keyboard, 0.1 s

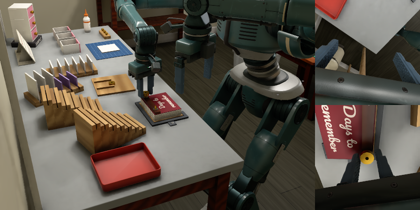R -41 603 1120, -1 100 1, -78 0 -62, 31. L 98 424 851, 0 100 -1, 67 0 74, 110. Base. Camera 1464, 0 51 86, 100 0 0

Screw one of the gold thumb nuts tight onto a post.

R> q12
